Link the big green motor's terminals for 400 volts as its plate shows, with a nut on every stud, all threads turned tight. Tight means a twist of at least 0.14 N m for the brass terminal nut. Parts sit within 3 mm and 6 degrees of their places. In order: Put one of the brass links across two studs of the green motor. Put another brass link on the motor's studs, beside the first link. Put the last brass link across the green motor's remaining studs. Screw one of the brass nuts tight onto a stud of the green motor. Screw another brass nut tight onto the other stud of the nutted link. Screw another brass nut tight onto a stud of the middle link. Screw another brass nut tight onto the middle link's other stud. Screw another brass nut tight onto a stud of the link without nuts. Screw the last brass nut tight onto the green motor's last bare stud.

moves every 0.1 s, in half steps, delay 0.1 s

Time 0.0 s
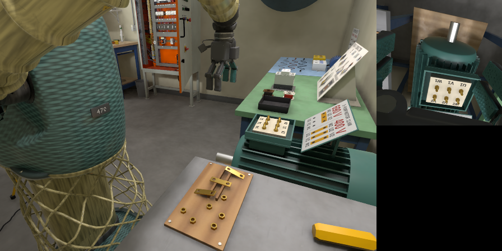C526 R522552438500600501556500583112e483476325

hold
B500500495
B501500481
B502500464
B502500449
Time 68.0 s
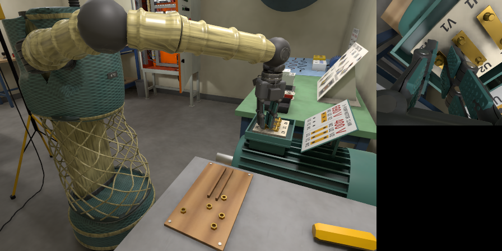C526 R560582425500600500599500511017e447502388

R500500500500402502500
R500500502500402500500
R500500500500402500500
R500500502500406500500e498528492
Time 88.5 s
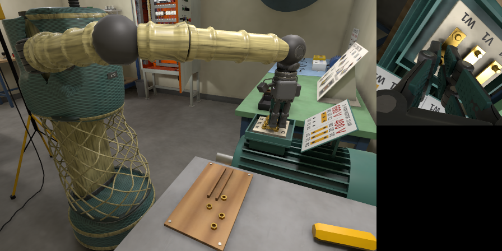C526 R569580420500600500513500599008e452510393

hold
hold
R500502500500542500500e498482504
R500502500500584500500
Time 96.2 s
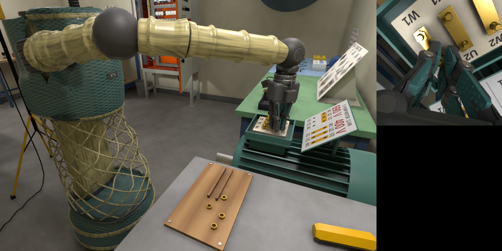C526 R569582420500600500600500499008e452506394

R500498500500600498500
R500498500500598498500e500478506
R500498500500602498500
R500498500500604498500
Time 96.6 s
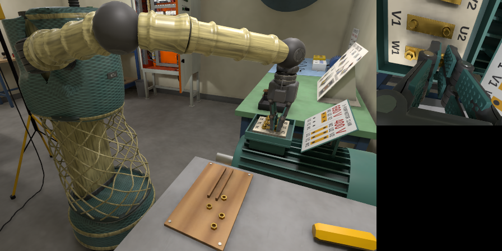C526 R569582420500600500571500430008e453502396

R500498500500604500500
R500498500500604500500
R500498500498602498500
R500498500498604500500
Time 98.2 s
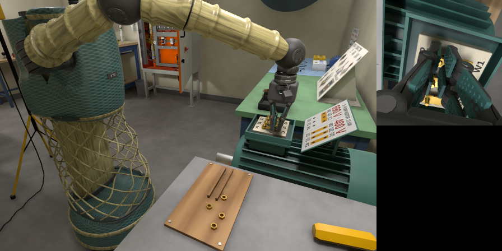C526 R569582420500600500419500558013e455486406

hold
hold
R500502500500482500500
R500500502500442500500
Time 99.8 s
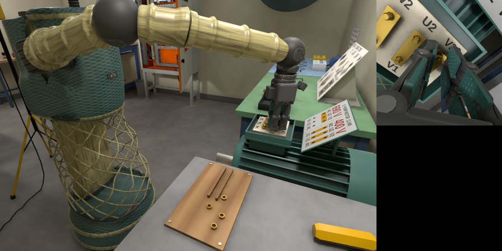C526 R569582419500600500516500401017e453500397

R500500502500396500500
R498498500500398500500
R500500500500398502500
R500500500500400502500
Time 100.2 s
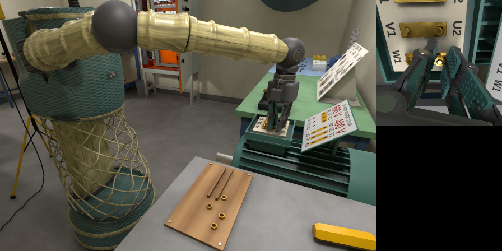C526 R568582420500600500581500442017e452504395

R500500502500400500500
R500498500500400500500
R500498502500402502500
R500502502500402502500
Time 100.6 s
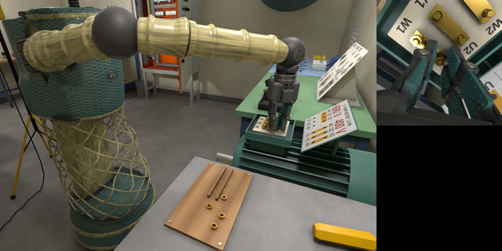C526 R569581420500600500599500514017e452507394

R500500502500400500500
R500498500500400500500
R500498500500400500500
R500500502500402500500e500520494
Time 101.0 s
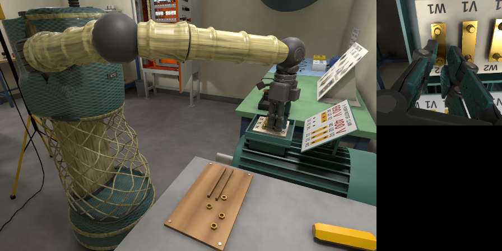C526 R569581420500600500561500579017e452510393

R500502502500414500500
R500500500500432500500
R500498500500458500500e500510498
R500500500500482500500
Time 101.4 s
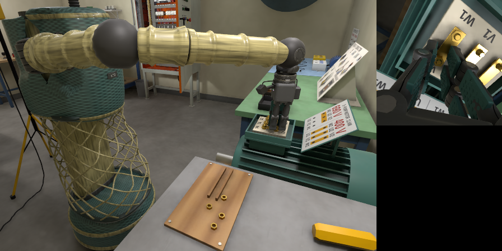C526 R569581420500600500514500599017e452513392

hold
R498500500498500500483
hold
R500498502500502500500
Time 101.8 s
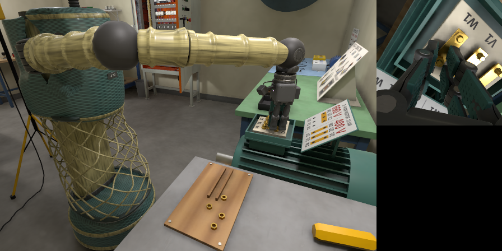C526 R569582420501600499512500599009e452513392

hold
hold
hold
R500498500500542500500
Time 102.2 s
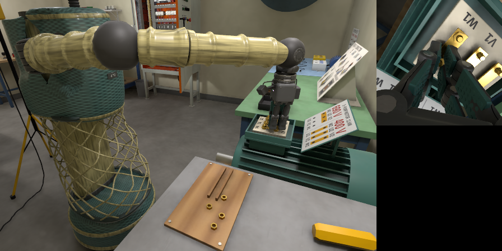C526 R569582420500600500513500599008e452513392

R500498500500584500500e502480506
R500498500500598500500
R500498500500600500500
R500498500500600498500
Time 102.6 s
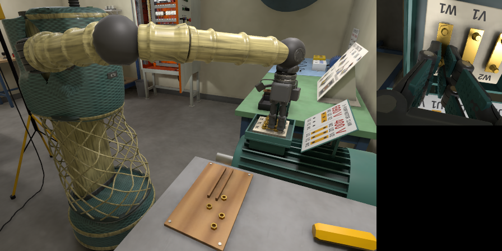C526 R569582420500600500566500575008e452510393

R500498500500598498500
R500498500500598500500
R500498500500600500500
R500498500500600498500
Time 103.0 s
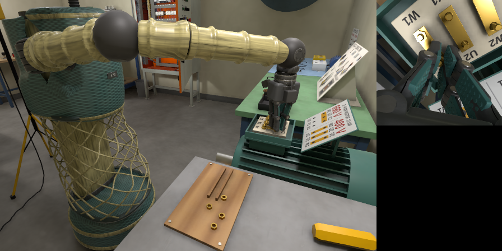C526 R569582420500600500600500498008e452507394

R500498500500598498500
R500498500500600500500
R500498500500598500500
R500498500498600498500
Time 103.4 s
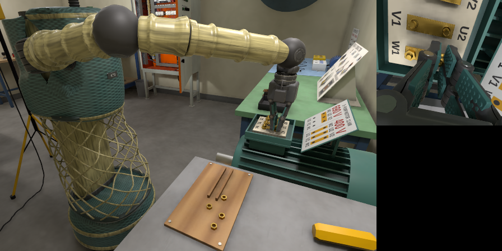C526 R569582420500600500578500437008e452505394

R500498500498602500500
R500498500500602500500
R500498500500604498500
R500498500500604498500
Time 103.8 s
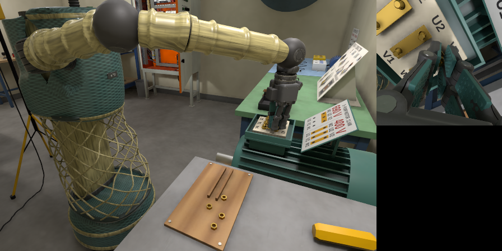C526 R569582420500600500511500401008e453502396

R500498500500604500500
R500498500498604500500
R500498500498602500500e500474514
R500498500500602498500
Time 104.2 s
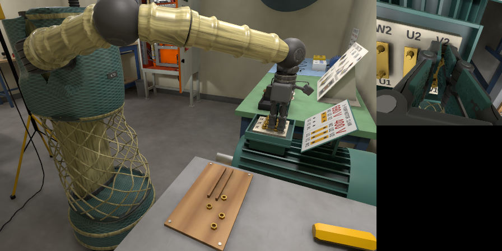C526 R569582420500600500430500429008e453497398

R500498500498604498500
R500498500498604500500
R500498500500604500500
R500498500500604500500
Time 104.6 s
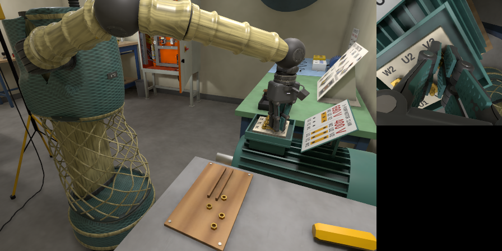C526 R569582420500600500400500501008e454493401

R500498500500596500500
R500498500498578500500
R500498500498556500510
R500498500500528500509
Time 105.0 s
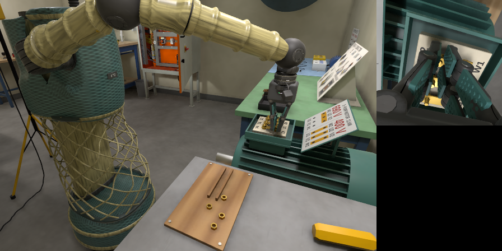C526 R569582420500600500418500558011e454489404

hold
hold
R500500502498486500500
R500498502498446500500
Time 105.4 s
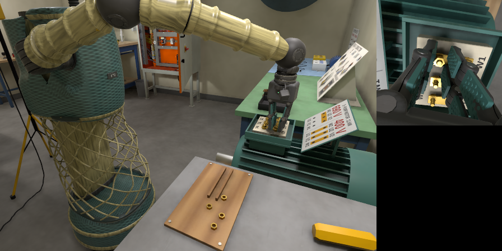C526 R569582420500600500418500557018e454489404

R500498500500412500500
R500500500500400500500
R498500500500396500500
R498500502500396502500
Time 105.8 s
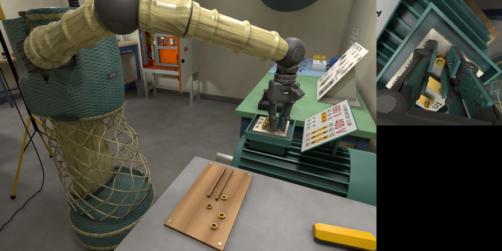C526 R569582420500600500401500488017e453494400

R500500500500396502500
R500500500500396500500
R500500500500396500500
R500500500500398502500
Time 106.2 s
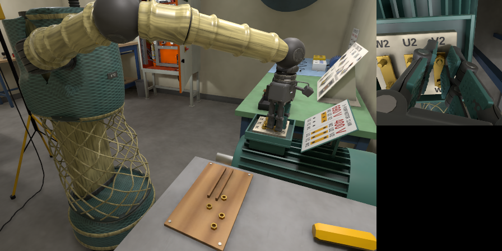C526 R569582420500600500440500420017e453498397

R500500502500398502500
R500500502500396500500
R500500500500396500500
R500500500500396500500
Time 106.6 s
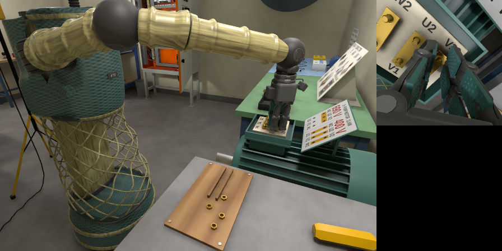C526 R569582420500600500515500401017e453502396

R500500502500400502500
R500500500500400502500
R500498500500402500500
R500498500500402500500
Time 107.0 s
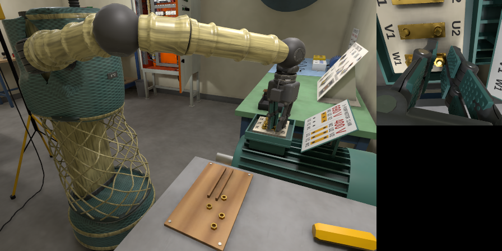C526 R569582420500600500573500432017e453505395

R500500502500402502500
R500502502500400502500
R500500500500400500500
R498498500500400500500
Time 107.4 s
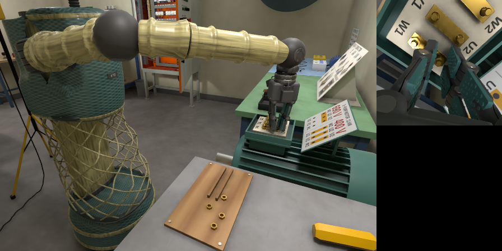C526 R569582420500600500599500511017e452508393

R498498500500402500500
R500500502500402502500
R500502502500402502500
R500500502500400500500
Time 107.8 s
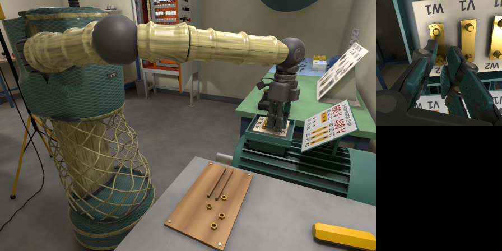C526 R569582420500600500565500576017e452511393

R500498500500408500500e500524494
R500498500500428500500
R500502500500452500500
R500500500500478500500
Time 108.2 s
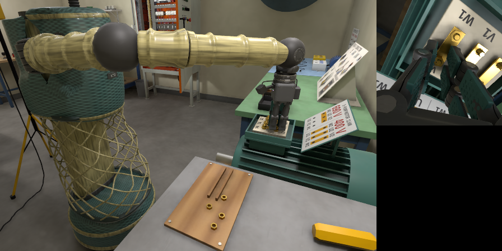C526 R569582420500600500518500598017e452514392

hold
hold
R500498500500500500483
hold
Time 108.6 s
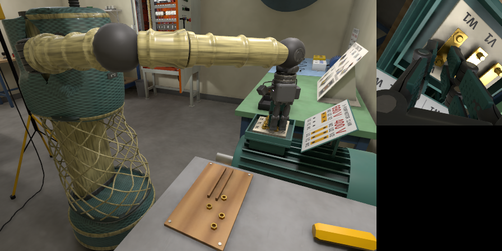C526 R569582420500600500512500599017e452514392

hold
hold
hold
hold
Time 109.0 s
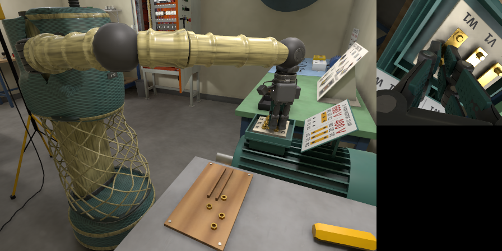C526 R569582420500600500512500599008e452514392

R500500502500542500500
R500500502500586500500
R500500502500598500500e502464510
R500500500500598500500e504452514
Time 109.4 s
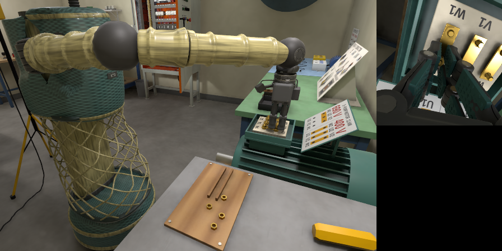C526 R569582420500600500552500586008e452513392

R500500500498598500500
R500500500498600500500
R500500500500598500500
R500500500500600500500
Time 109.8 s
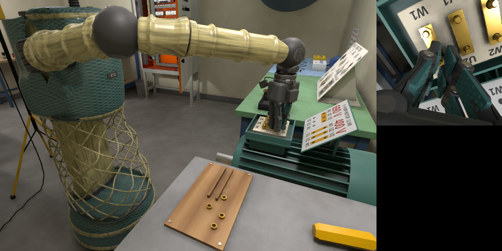C526 R569582420500600500596500527008e452506394

R500500500500600500500
R500500500500600498500
R500500500500604498500
R500500500500604500500
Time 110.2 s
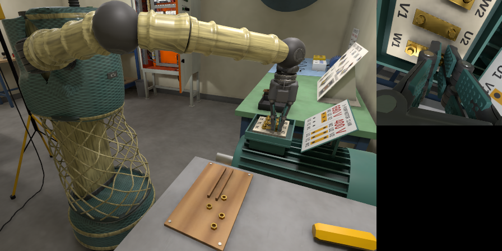C526 R569582420500600500588500452008e453503395

R500500500500604500500
R500500500498604500500e500476512
R500500500498602500500
R500500500498604500500
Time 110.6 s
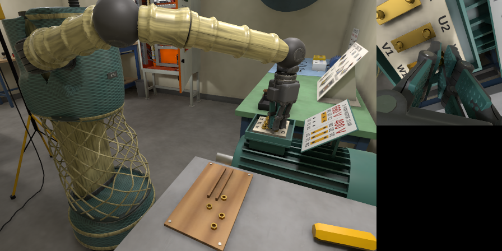C526 R569582420500600500517500402008e453498398

R500500500500604498500
R500498500500604498500
R500498500498602500500
R500498500498604500500
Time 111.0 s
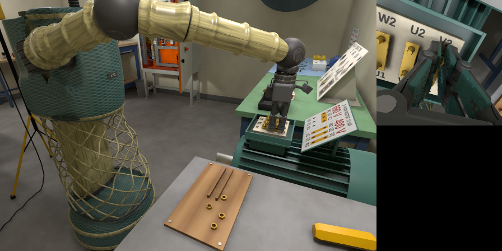C526 R569582420500600500450500414008e453495399

R500498500500604500500e504474518
R500498500500604500500
R500498500498604500500
R500498500498604500500
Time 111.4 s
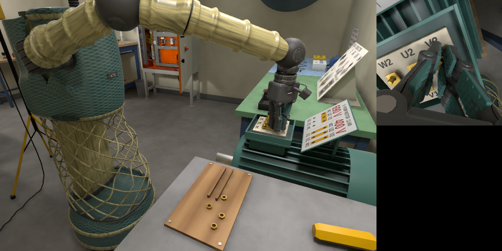C526 R569582420500600500401500486008e454489404

R500498500498602500500
R500498500498594498500
R500498500498574498500
R500498500500548500510
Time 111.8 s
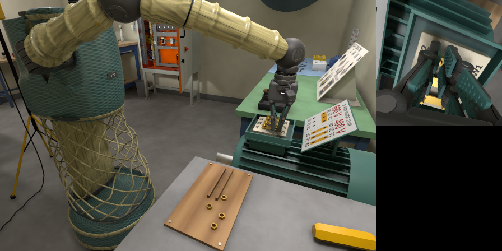C526 R569582420500600500415500552008e455485407

R500498500500524500509
hold
hold
R500500500500478500500
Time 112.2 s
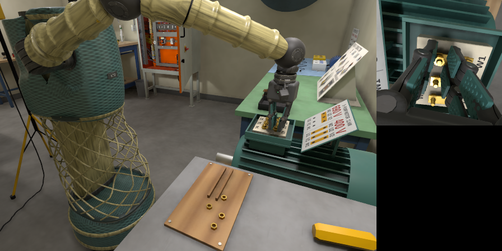C526 R569582420500600500421500561017e455484408

R500500500500436500500
R500500500500408502500
R500500500500398502500
R500500502500396500500
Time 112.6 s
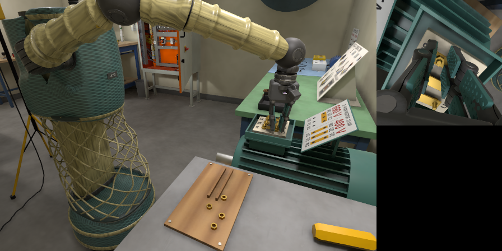C526 R569582420500600500401500514017e455487405

R500500502500396500500e496514488
R500498500500396500500
R500498500500396500500
R498500500500396500500
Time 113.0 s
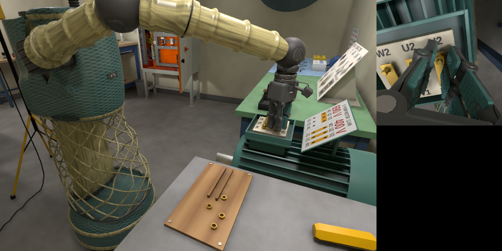C526 R569582420500600500428500431017e454493401

R500502500500398500500
R500500502500396502500
R500500502500396502500
R500500500500396500500
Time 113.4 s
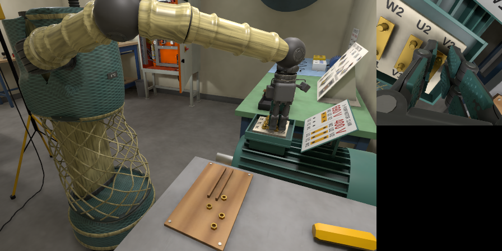C526 R569582420500600500499500400017e453498398

R500500500500398500500e496524486
R500500502500396500500
R500500502500396502500
R500498500500398502500
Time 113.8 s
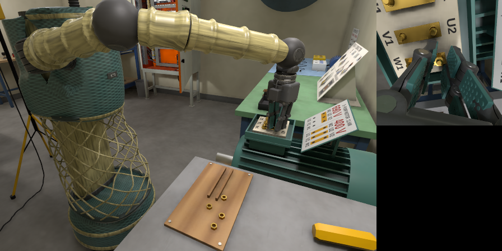C526 R569582420500600500564500423017e453501396

R500500500500398500500
R498500500500400500500
R498500500500400500500
R500500500500402500500
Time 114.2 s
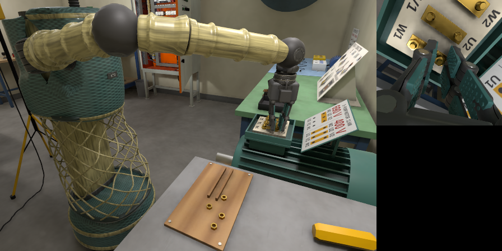C526 R568582420500600500599500490017e452505394

R500500502500402502500
R500500502500402502500
R500498502500402500500
R500498500500402500500
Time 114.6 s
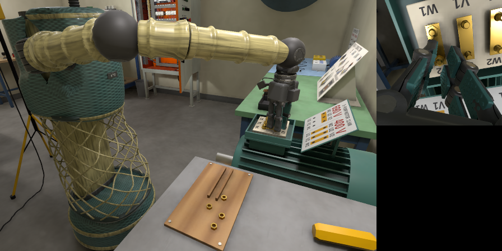C526 R568582420500600500573500568017e452508393

R500500500500402500500e498520494
R500502502500416500500
R500502500500434502500
R500498500498462500500
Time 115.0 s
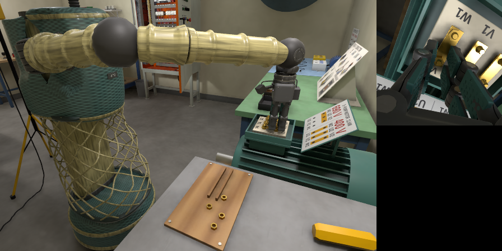C526 R569582420500600500518500598017e452512392

hold
R500498502500498500500
R500498500500500500483
R500500500
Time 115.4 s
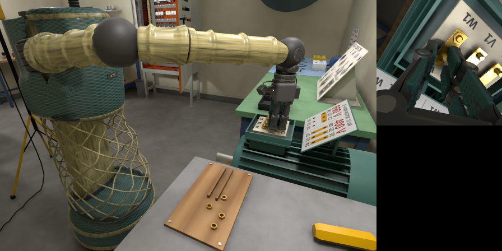C526 R569582420500600500512500599015e452511392

hold
hold
hold
hold
R500500500500544500500
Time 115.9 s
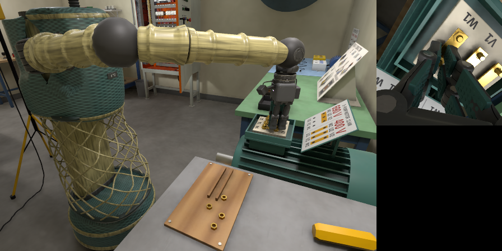C526 R569582420501600500512500599008e452511392

R500500500500586500500
R500500500500600500500
R500500500500600500500
R500500500500600498500
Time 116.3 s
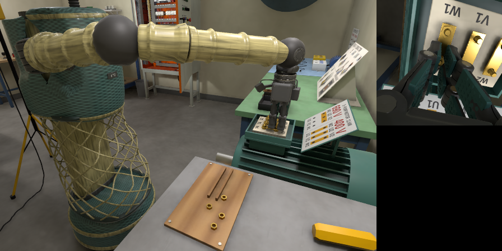C526 R569582420500600500567500574008e452509393

R500500500500602498500
R500500500500602498500
R500500500500600500500e500496502
R500500500500600500500
